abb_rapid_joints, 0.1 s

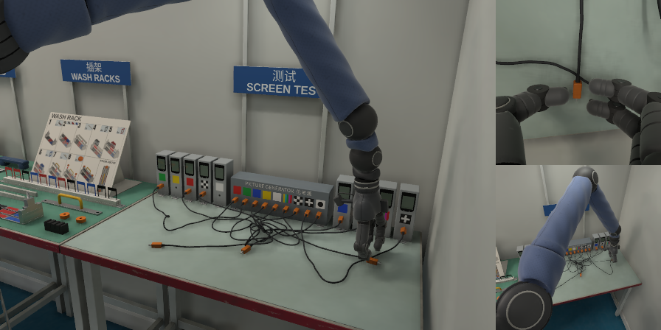R joints 129 56 123 90 18 13 156, 240 -1021 31, -3 -14 -99, 77 -63 7, 22, tips 0 -23 159, 15 22 160, -15 22 160. Torso joints 767. Base. Camera -601 -590 543, 95 -12 -30, -12 -99 2
MoveAbsJ [128.5,55.7,122.9,90.4,18.2,13.5,155.7], vmax, fine, tool0;
g_MoveTo 22.4;
Set_thumb [0.0,-23.0,158.9];
Set_index [15.2,21.7,159.9];
Set_middle [-15.2,22.1,160.1];
Set_torso [767.3];
Set_base [0.0,0.0,0.0];

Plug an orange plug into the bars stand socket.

MoveAbsJ [128.2,56.0,123.3,90.1,18.0,13.4,155.7], vmax, fine, tool0;
Set_thumb [0.0,-22.9,159.0];
Set_index [15.2,21.6,159.9];
Set_middle [-15.2,22.8,160.2];
Set_base [0.0,0.1,0.0];
